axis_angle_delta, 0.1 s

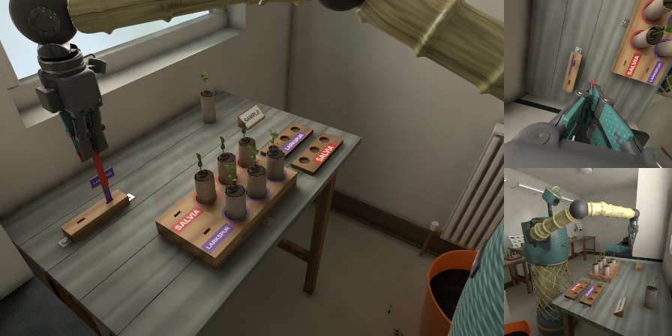R 826 205 1080, 2 0 -100, -100 -6 -2, 1. Camera 258 434 1451, 49 -61 -62, -78 -62 0

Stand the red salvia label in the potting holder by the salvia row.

position: -3.9 -3.3 -2.1; rotation: -0.04 1.00 -0.04 0.7; gripper: 0.0
